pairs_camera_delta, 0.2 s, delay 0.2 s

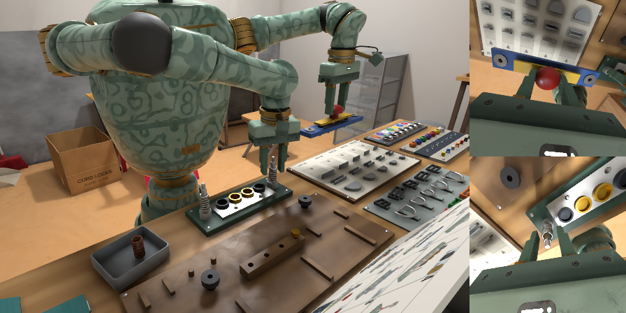R 92 28 717, 2 90 43, -96 14 -25, 34. L 271 -130 793, 2 91 42, -80 27 -54, 42. Base. Camera 1199, -2 -90 -43

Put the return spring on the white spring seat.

R: position x=+0 y=-11 z=-2 rotation rx=+0.0 ry=+0.0 rz=+0.0 | L: position x=+0 y=-2 z=-1 grip=-10 | base forward=+0 left=+0 turn_left=+0.0
